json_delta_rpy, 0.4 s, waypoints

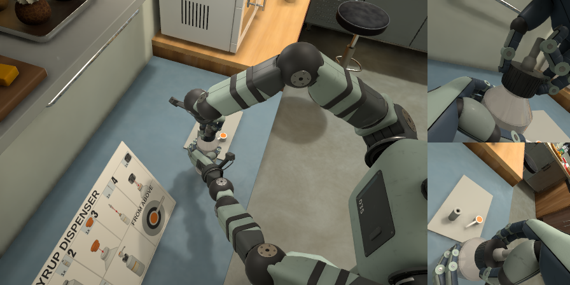R 508 -310 195, 9 13 -99, -57 -80 -16, 38, tips 10 14 104, 21 64 105, 5 65 105, -8 36 47. L 508 -308 130, -18 -93 -34, -98 19 0, 66, tips 12 0 104, 18 -78 106, 3 -79 106, -11 -79 102. Base. Camera 462 347 989, 2 -62 -79, -99 -12 7

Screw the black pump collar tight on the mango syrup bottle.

{"right": {"position": {"x": 0.3, "y": -0.5, "z": 0.5}, "rotation": {"roll": 0.0, "pitch": 0.1, "yaw": 5.5}, "grip": 0.51, "thumb": {"thumb_x": 0.0, "thumb_y": -1.0, "thumb_z": 0.0}, "index": {"index_x": 0.0, "index_y": 1.0, "index_z": 0.0}, "middle": {"middle_x": 0.0, "middle_y": 2.0, "middle_z": 0.1}, "ring": {"ring_x": 0.0, "ring_y": -0.8, "ring_z": 0.7}}, "left": {"position": {"x": 0.4, "y": -0.2, "z": -0.6}, "rotation": {"roll": -0.1, "pitch": -0.2, "yaw": 1.0}, "grip": 0.85, "thumb": {"thumb_x": 0.0, "thumb_y": 1.0, "thumb_z": 0.0}, "index": {"index_x": 0.0, "index_y": -2.0, "index_z": -0.1}, "middle": {"middle_x": 0.0, "middle_y": -1.0, "middle_z": 0.0}, "ring": {"ring_x": 0.0, "ring_y": -1.0, "ring_z": 0.0}}, "base": {"forward": 0.0, "left": -0.1, "turn_left": 0.0}}
